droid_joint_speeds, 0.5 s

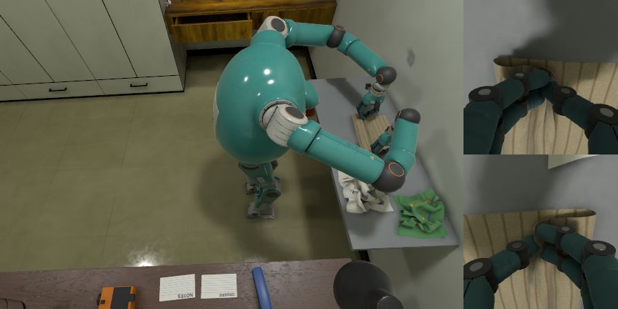R joints 76 50 -70 95 -99 84 60, 473 -157 864, -1 0 -100, -100 0 1, 0, tips 0 -9 145, 12 5 146, -12 5 146. L joints 75 34 -65 89 -106 90 67, 470 56 865, 0 -2 -100, 100 1 0, 0, tips 0 9 145, 12 0 145, -12 -3 147. Torso joints 483. Base. Camera -124 -741 1840, -3 53 -85, 100 -2 -5

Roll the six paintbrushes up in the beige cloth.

[-0.01, -0.03, -0.01, -0.06, -0.01, -0.02, -0.03, 1.00, 0.000, 0.000, 0.000, 0.000, 0.000, 0.000, 0.000, 0.000, 0.000, 0.00, -0.03, -0.02, -0.07, -0.01, -0.01, -0.04, 1.00, 0.000, 0.000, 0.000, 0.000, 0.000, 0.000, 0.000, 0.000, 0.000, 0.000, 0.000, 0.000, 0.000]
